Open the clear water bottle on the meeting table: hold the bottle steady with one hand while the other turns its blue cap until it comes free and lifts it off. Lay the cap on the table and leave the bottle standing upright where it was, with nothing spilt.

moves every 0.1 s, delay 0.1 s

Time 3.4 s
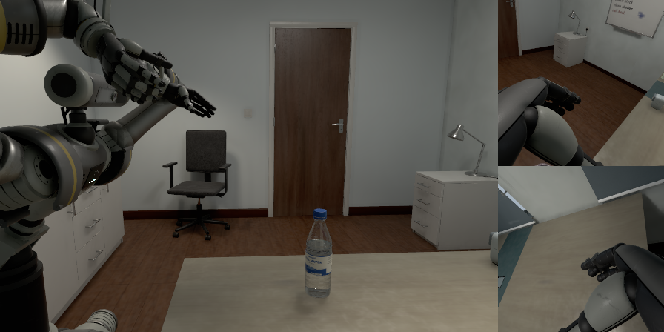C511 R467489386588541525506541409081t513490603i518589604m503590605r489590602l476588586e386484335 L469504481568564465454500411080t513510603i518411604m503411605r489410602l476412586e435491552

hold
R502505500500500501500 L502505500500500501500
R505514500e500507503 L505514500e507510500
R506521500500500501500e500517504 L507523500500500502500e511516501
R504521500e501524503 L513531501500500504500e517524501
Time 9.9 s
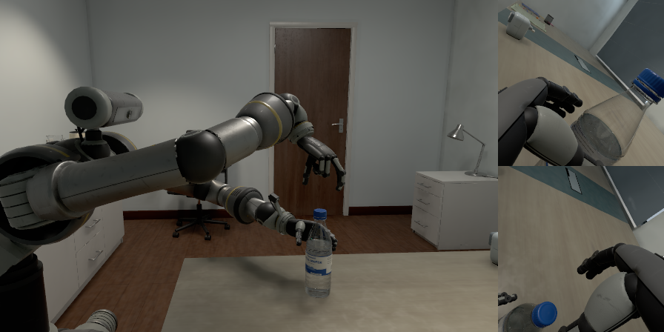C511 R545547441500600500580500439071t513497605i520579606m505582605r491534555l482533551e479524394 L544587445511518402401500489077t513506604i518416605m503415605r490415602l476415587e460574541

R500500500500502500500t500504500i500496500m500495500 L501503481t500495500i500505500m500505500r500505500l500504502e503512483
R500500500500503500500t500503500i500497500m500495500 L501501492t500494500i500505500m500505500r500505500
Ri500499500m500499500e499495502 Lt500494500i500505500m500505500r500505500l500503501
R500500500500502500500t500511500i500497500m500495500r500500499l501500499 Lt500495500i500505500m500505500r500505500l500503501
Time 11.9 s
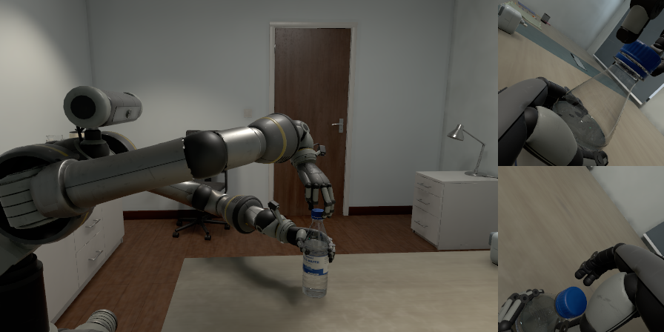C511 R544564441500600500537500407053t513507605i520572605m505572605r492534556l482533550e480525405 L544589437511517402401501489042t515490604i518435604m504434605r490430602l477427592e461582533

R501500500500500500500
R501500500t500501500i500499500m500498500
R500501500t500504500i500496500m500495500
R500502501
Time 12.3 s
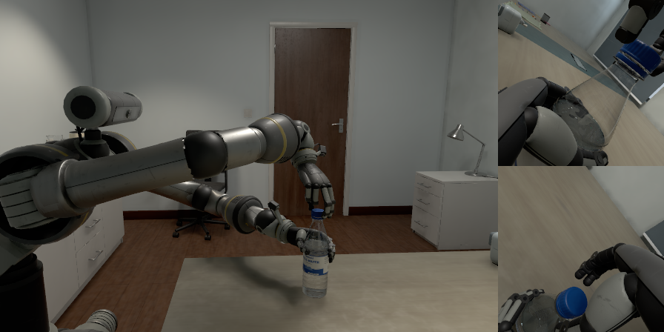C511 R544564441500600500537500407052t513507605i520571605m505571605r492534556l482533550e480525406 L544589437511517402401501489042t515490604i519435604m504434605r490430602l477426592e461582533

R500502501t500504500i500495500m500495500
Rt500504500i500495500m500495500 Lt498466491
Ri500495500m500495500
Rt500504500i500495500m500495500
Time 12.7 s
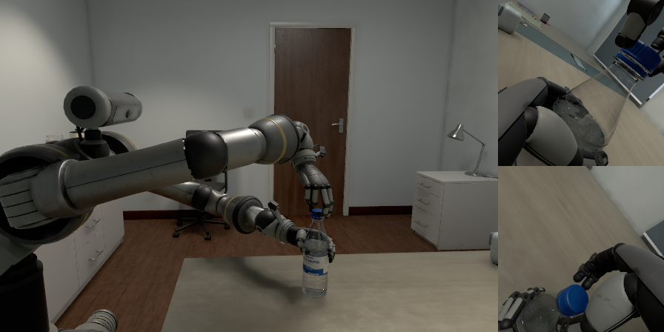C511 R543564441500600500537500407041t513512605i520565606m505565605r492534556l482533550e480525406 L544589437511517402401501489042t515490604i519435604m504434605r490430602l477426592e461582533

Rt500504500i500495500m500495500
Rt500504500i500494500m500495500
Rt500505500i500494500m500495500 Lt497466491r501505500l500503501
Rt500505500i500494500m500495500
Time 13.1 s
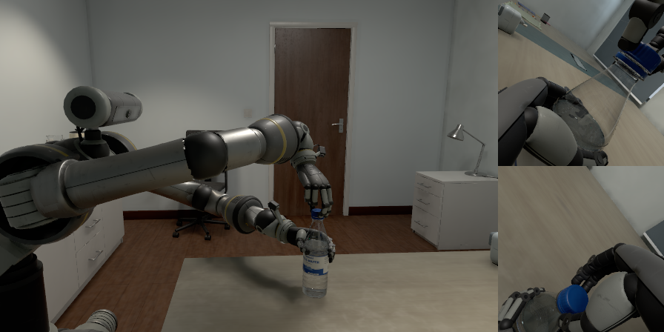C511 R543564441500600500537500407031t513516605i520559606m505559605r492534556l482533550e480525406 L544589437511517402401501489042t515490604i519435604m504434605r490430602l477426592e461582533

Rt500506500i500499500m500500499
Rt500509498i500495498m500496498r500500499
R501501500t502524492i499488496m500489495r500500498l500500498 Lt496466491l501503501
R501501500500497500500t504536484i497480493m499481492r500500497
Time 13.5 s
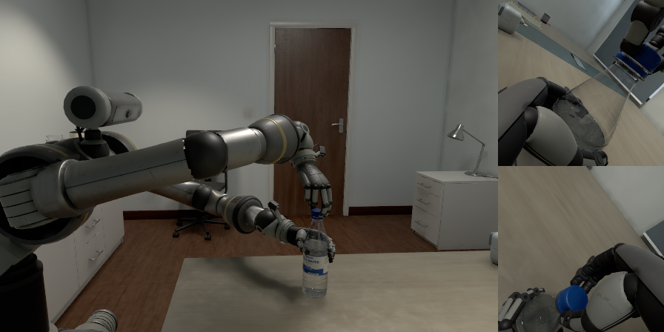C511 R543564441500600500537500407026t513519605i520557605m505558605r492534556l482533550e480525406 L544589437511518402401501489042t515490604i519435604m504435605r490430602l477425592e461582533

R501500500500481500500t504538482i497479492m499480491
R501500499500463500500t503535485i497480493r500500498l501500498
R501500499500455500500t501535483i498479492r500500498
R501500500500453500500t499537482i497478492r500500498l501500498
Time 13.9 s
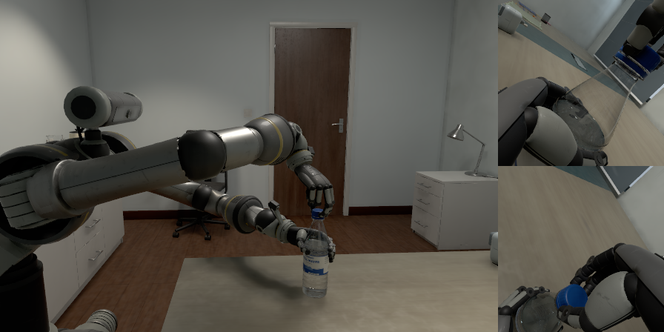C511 R543564441500600500568500427022t519521604i520556605m503554604r492533553l483533547e480524397 L544589437512518402401501488042t515490604i519435604m504435605r490430602l477425592e461582533

R501500501500453500500t494538481m501484492r500500498l500500498
R501500500500456500500t491537482i496477491m501486493r500500498
R501499500500472500500
Rt491536482m502484492r500500498l500501498 Lt495467491l501503501
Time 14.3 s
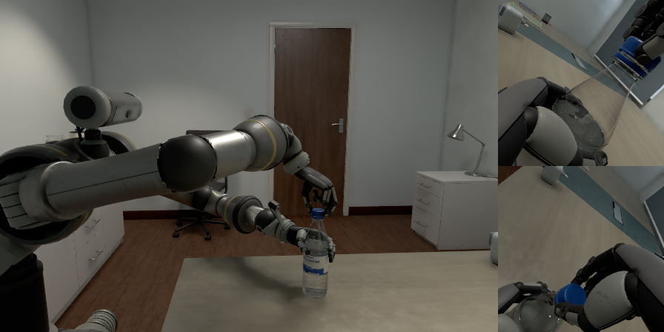C511 R544564441501600499598499483022t520522604i518557605m502554605r492533550l482533545e477525380 L544589437512518402401501488042t515489604i519435604m504435605r490431602l477425592e460582533

hold
R501500500t495537482m502481491r500501498 L500507501
hold
Ri500479492m498481491l500501499
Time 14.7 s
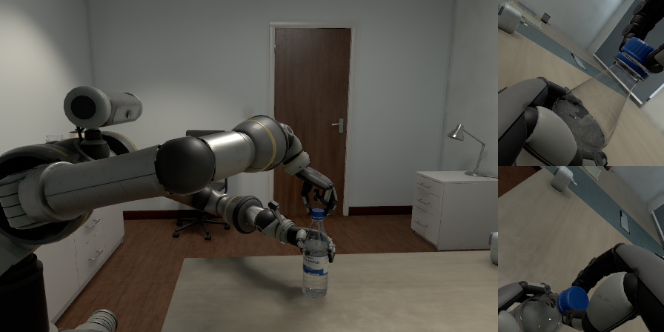C511 R543564441501600499599499486024t511520604i517556605m506556605r492533549l482534543e477525378 L544589437511518402401501489042t515490604i519435604m503435605r490431602l478425592e461582533

R501501499500488501500t504533486i500484494m497484493r499501499
R501501498500466501500t507529490i500487496m497486494
R501500497500452501500t508525492i499491497m501487494
R501500498500450500500t506521495i499493498m500489496r500501499l500501500
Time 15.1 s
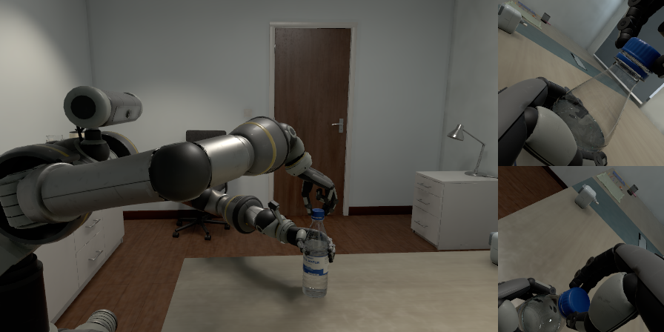C511 R543564442500600499598500518023t507520604i520554605m505557606r491535547l482535543e476527374 L544589437511518402401501489042t514490604i519435605m503435605r490431602l478425592e461582533

R501500499501457500500t504517496i499494498m500491496
R502500499501475500500
R502501499r500501500
L500507502
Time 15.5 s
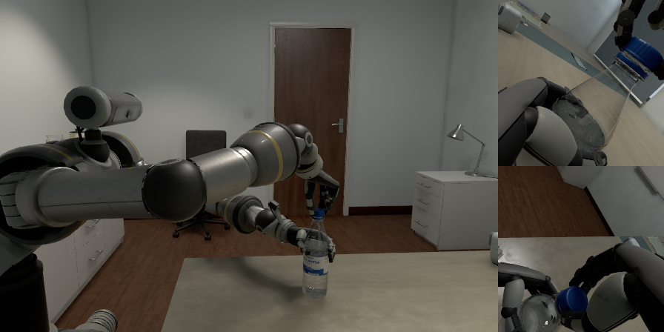C511 R544564442501600500578499563025t512519605i521555605m506556605r492535547l482536543e474533368 L544589437511518402401501489042t515490604i519435605m503435605r490431602l478425592e461581533

hold
Rt500512497i499495498m500495498
Rt500503500i500499500m500499500
Rt500499500i500501500m500501500
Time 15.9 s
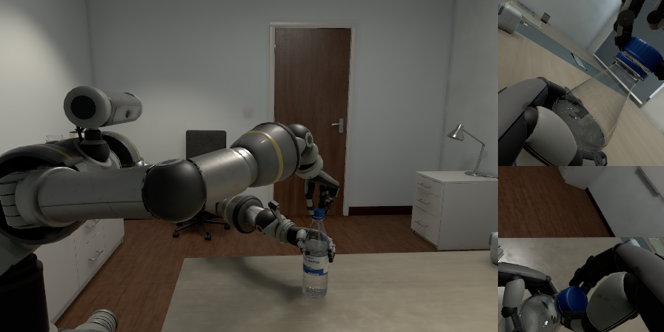C511 R544564442500600500578499563025t512519605i521555605m506556605r492536547l482536543e474533368 L544589437511518402401501489042t514490604i519435605m503435605r490431602l478425592e461581533

hold
Rt499499500i500501500m500501500
Lt494466491m501513496r500505499l500503501
Rt499497500i500503500m500503500
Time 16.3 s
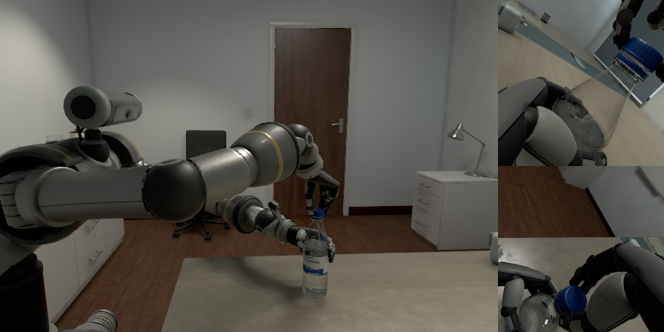C511 R544564441500600500578499563029t513516605i521557605m506558605r492536547l482536543e474533368 L544589437511518402401501489042t514490604i519435605m504435605r490431602l478425592e461581533

Rt500495500i499509500m500507500r500498502l500498502
R501501500t500493500i499512500m500510500r500498503l500499502
Rt501495500i499509500r500498506l500499504
Ri499504500l500499502
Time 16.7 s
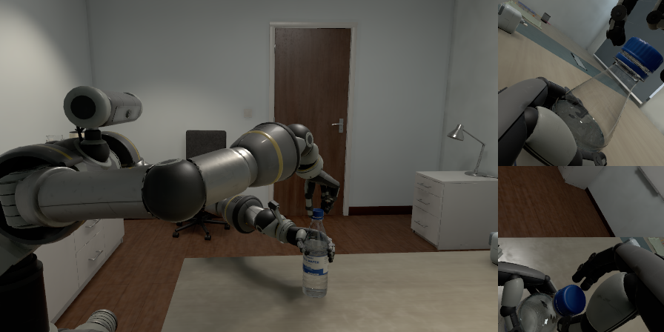C511 R544564441500600500578500563043t512511605i521567606m506566606r492534549l482534544e474533368 L544589437511518402401501489042t514490604i519436605m504435605r490431602l477425592e461581533

Rr500500503l501498503
R501501500500506500500r500500502l501499503
R500501500500524500500r500500502l501499503
R500501500499540500500t500501500l500500502
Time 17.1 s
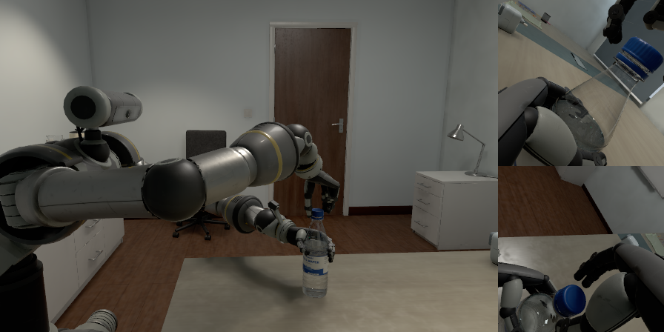C511 R544564441500600500583500556047t513509605i520569606m506568606r492534554l482533548e474533368 L544589437511518402401500489042t514490604i519436605m504435605r490431602l477425592e461581533

R501501501500549500500r500500502e504480519
R502501501500554500500r500500501l500500501
R501500501500555500500
R501500501500555500500
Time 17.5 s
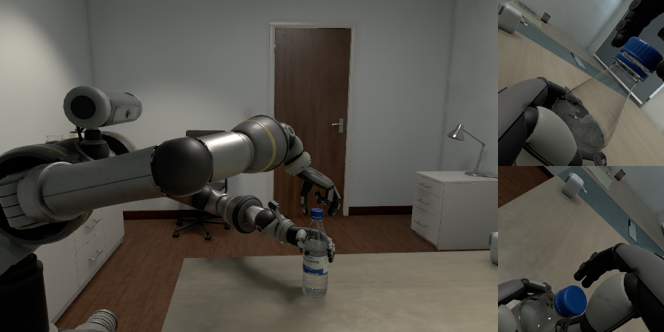C511 R543564441500600500599500486046t513510605i520569606m506568606r492534556l482533550e476525376 L544589437511518402401500489042t514490604i519436605m504435605r490431602l477425592e461581533

R501501500500556500500
R501501501500553500500
R500502501500534500500
R501502500500513500500
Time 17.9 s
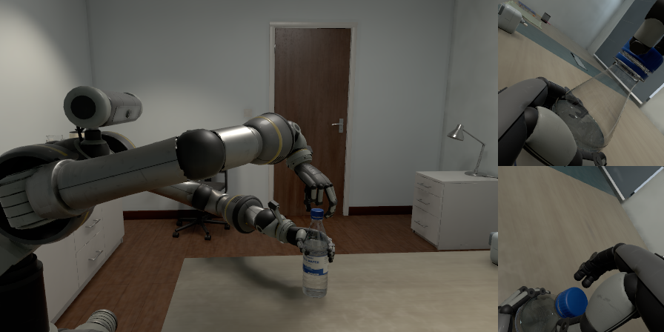C511 R544564441500600500561500420046t513510605i520569606m506568606r492534556l482533550e479524396 L544589437511518402401500489042t514490604i519436605m504435605r490431602l477425592e461581533

R501501499
L501507501
hold
R501501500
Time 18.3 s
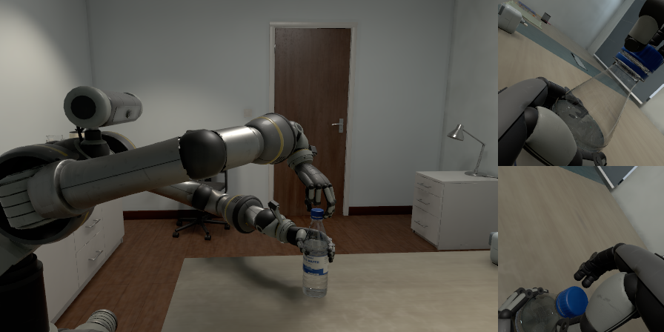C511 R543564441500600500556500417046t513510605i520569606m506568606r492534556l482533550e480524399 L544589437511518402401500489042t514490604i519436605m504435605r490431602l477425592e461581533

R502502500 Lt496466492i498516498l500502501
hold
R502502500
hold
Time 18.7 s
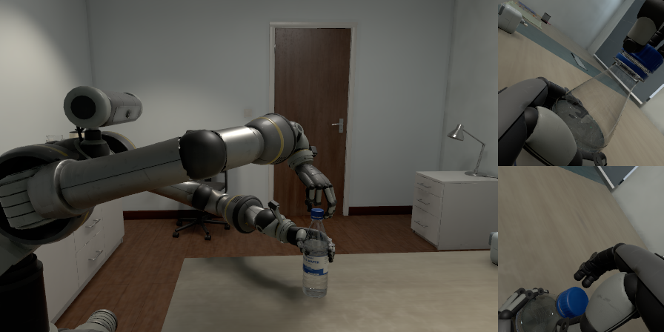C511 R544564441500600500557500418046t513510605i520569606m506568606r492534556l482533550e480524399 L544589437511518402401501489042t514490604i518435605m504435605r490431602l477424591e461581533

hold
R500504497t500501500i500499500m499498500
R499507495t500504500i500495500m499495500
R499506496t500505500m500494500
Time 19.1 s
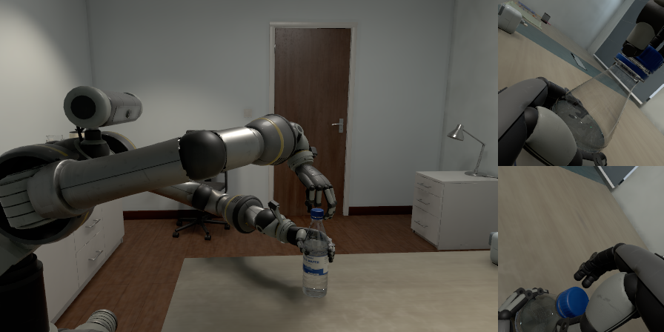C511 R544565441500600500557500417045t513510605i520568606m505568606r492534556l482533550e480524399 L544589437511518402401501489042t514490604i518435605m504435605r490431602l477424592e461581533

Ri500495500m500495500
Rt500501500i500494500m500495500
Rt499499500i500494500m500494500
Ri500494500m500494500
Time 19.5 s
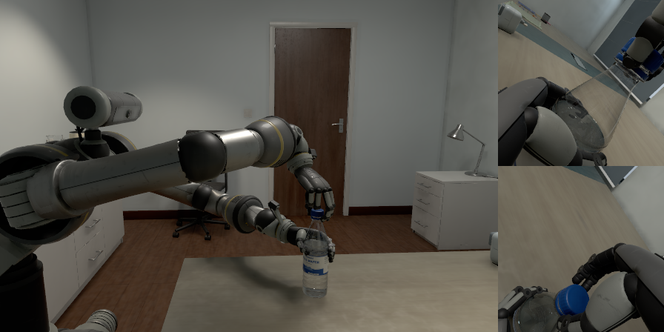C511 R543566440500600500557500418036t513513605i520561606m505561606r492534556l482533550e480525397 L544589437511518402401501489042t514490604i518435605m504435605r490431602l477424592e461581533

Ri500494500m500494500
Ri500494500m500494500
Ri500494500m500494500
Ri500494500m500494500
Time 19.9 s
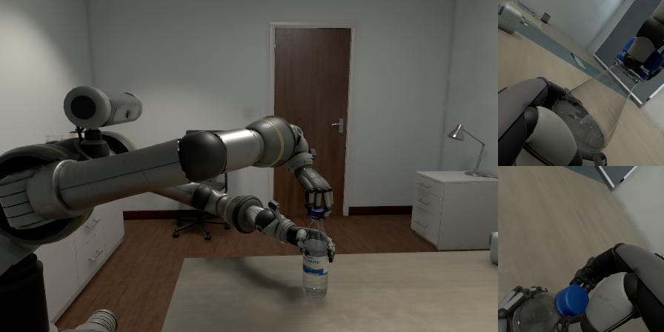C511 R543566440500600500557500418029t512512605i520555606m505553606r492534556l482533550e480525397 L544589437511518402401501489042t514490604i518435605m504435605r490431602l477424592e461581533

Ri500499500m500494500
Rt500506499i500496499m500498499
R501501500500496500500t501513498i499494498m500496497r500500498l500500499
R501501500500477500500t501518497i499491497m500494496l501500498
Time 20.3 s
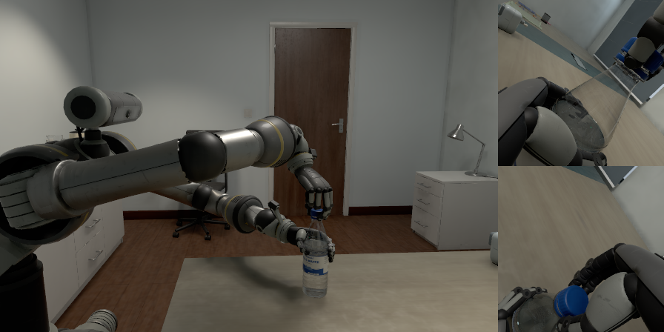C511 R543566440500600500557500418026t512513605i520553606m505550606r492534555l482533550e480525397 L544589437511518402401501489042t514490604i518436605m504435605r490431602l477425592e461581533

R501500500500457500500t501518496i498490496m499492495r500500497
R501499499500447500500t501519496i498488496m499491496l501500498
R501499500500445500500t500516497i498489497m499492497r500500498l501500498
R500499500500445500500t499517496i498488496m500492497r500500498l500500498
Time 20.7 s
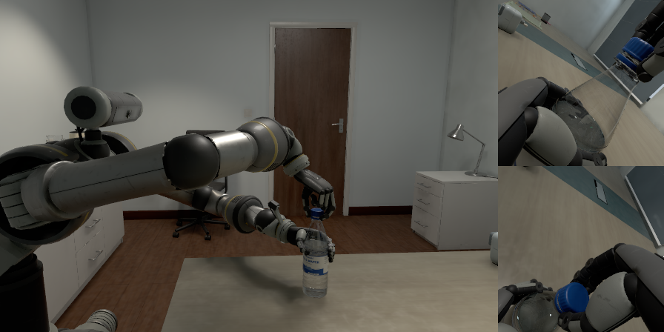C511 R543566440500600499595500468022t514516604i520552606m505549605r492533553l483533548e478525383 L544589437511518402401501489042t514490604i518436605m504435605r490431602l477425592e461581533

R500499500501445501500m500492497r500500498l500500498
R500499500501448501500i498487495m500491496r500500498l500500498
R501498499501452500500t498515497r500500498
R501498499501466499500
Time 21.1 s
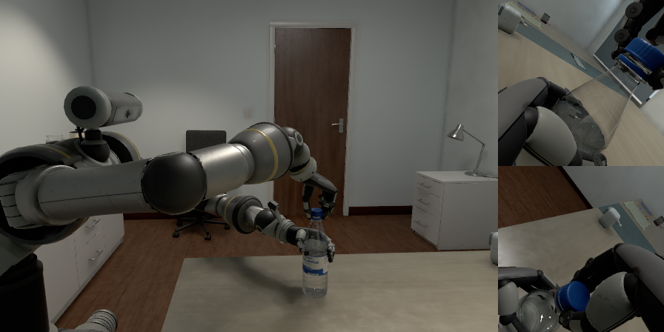C511 R543566440500600499590501544021t514518604i521553606m505549605r492533550l483533545e474530369 L543589437511518402401501489042t513491604i518436605m504435605r490431602l477425592e460582533

R501498499501484499500t498514497i497486496r500501498l500501499
R500498500
hold
Rl500500499
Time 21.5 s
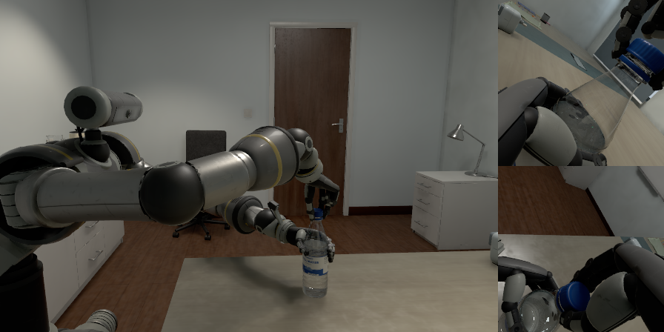C511 R543566440501600500577499563021t513518604i520553606m505549605r492534548l482534544e474534367 L543589437511518402401501489042t513491604i518436605m504435605r490431602l478424592e461582533

Rt500507499i499494498m500496498
Rt501500500i501500500m500499500l500500501 Lt498465491i499514497m500511497
Rt500499500i500501500m500501500l500500501
hold
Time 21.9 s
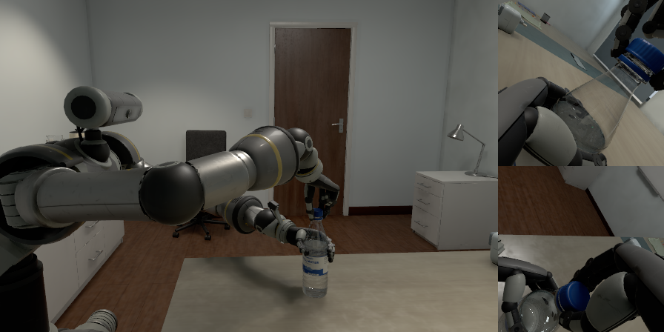C511 R543566440501600500577499563024t513517604i521555607m505551607r492534548l482533544e474534367 L543589437511518402401501489042t513491604i518436605m504435605r490431602l478424592e461582533

Rt499499500i499499500m500499499
Rt500498500i499499499m500499499
Rt500495500i499503499m500503498r500500501
Rt500492500i499509498m500511498r500499503l500499503
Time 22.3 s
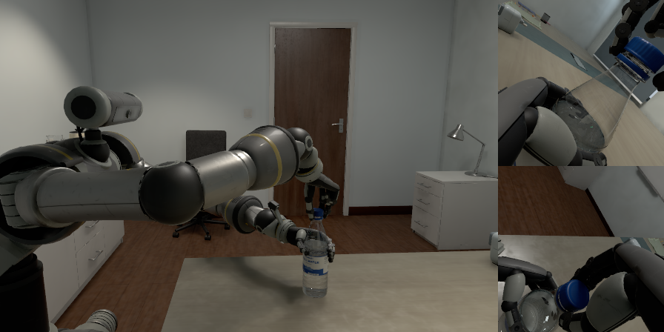C511 R543566440501600500577499563028t513516604i521558607m505554607r492534548l482533544e474534367 L544589437511518402401501489042t514490604i518436605m504435605r490431602l478424592e461582533

R501500499500501501500t500490500i499512497m500516497
Rt500490500i498514497m500518497r500500505
Rt500494500i499507499m500509499
Rt500498500i500501501m500502501l501500501
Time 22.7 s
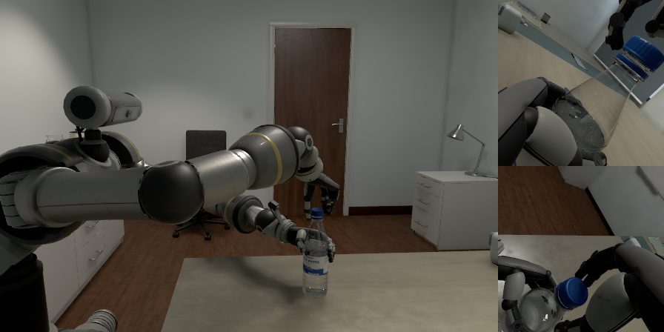C511 R543565440501600500578499563054t513505605i519572604m505572604r492533552l482532547e474533367 L544589437511518402401501489042t514490604i518436605m504435605r490431602l477425592e461581533

R501500502500505500500t500501500r500500502l501500501e500493502
R502497504500513500500t500503500m500498501l501500501
R502495504500525500500t500503500l500500501
R501499502500538501500t500503500l500500501
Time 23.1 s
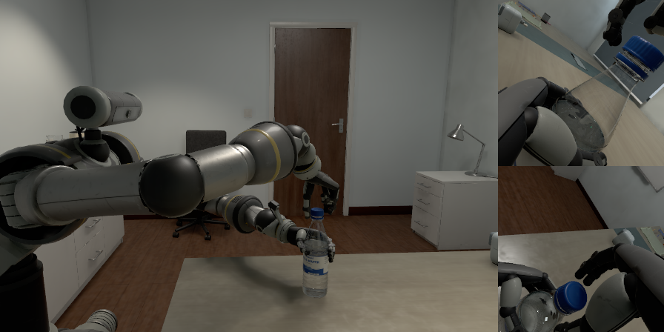C511 R544564441501600500586499552053t513506604i520571605m505571605r492534555l483532548e474531368 L544589437511518402401501489042t514490604i518436605m504435605r490431602l477425592e461581533

R501500501500546501500l500500501 Li500515498m500512497l499501500
R501500501500551500500l500500501
R501501500500554500500
R501501500500556500500
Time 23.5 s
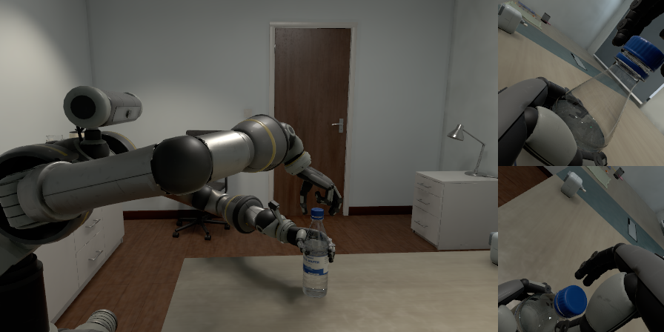C511 R544564441500600500600500495051t513508604i520571605m505571605r492534555l482532549e476525376 L544589437511518402401501489042t514490604i518435605m505435605r490431602l477424591e461581533

R502501500500556500500
R501501501499555500500
R500501501499546500500
R500501501500525500500
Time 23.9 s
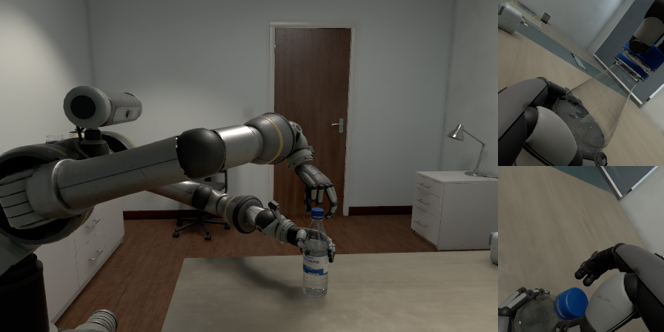C511 R544564441500600500556500417051t513508604i520571605m505571605r492534555l482532550e479523397 L544589437511518402401501489042t514490604i518435605m505435605r490431602l477424591e461581533

hold
R501501499
hold
Rt500503500i500497500m500497500
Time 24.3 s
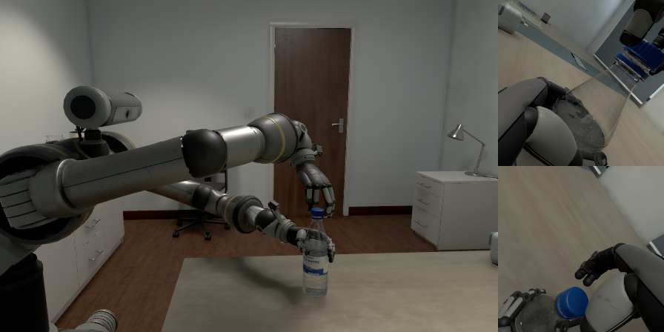C511 R544564441500600500545500411051t513508604i520571605m505571605r492534555l482532550e480524403 L544589437511518402401501489042t514490604i518435605m505435605r490431602l477424591e461581533

R500501500t500505500i500495500m500495500
R500501501i500495500
Rt500505500i500495500m500495500
Rt500504500i500495500m500495500
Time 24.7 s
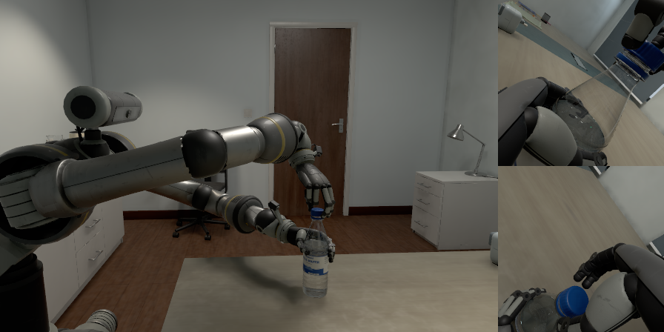C511 R543564441500600500545500411042t513512604i520566605m505567605r492534555l482532550e480524403 L544589437511518402401501489042t514490604i518435605m505435605r490431602l477424591e461581533

Rt500504500i500495500m500495500
Rt500504500i500495500m500495500
Rt500504500i500495500m500495500
Rt500504500i500495500m500495500
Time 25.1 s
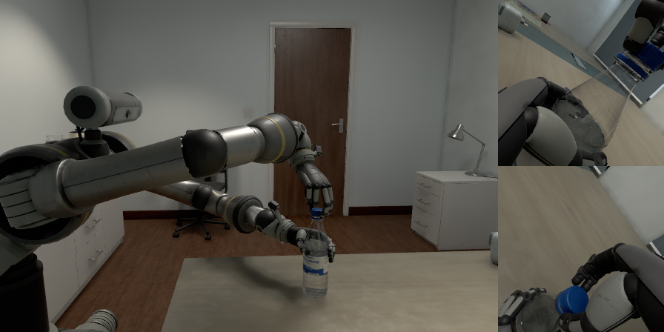C511 R543564441500600500545500411033t513516605i520561605m505561605r492534555l482532550e480524403 L544589437511518402401501489042t514490604i518435605m505435605r490431602l477424591e461581533

Rt500504500i500495500m500495500
Rt500499500i500495500m500501500
Rt500503499i500499499m500499499
Rt500510498i499497499m500496498r500500499l500501499 Lt496466491m499513496l501502500
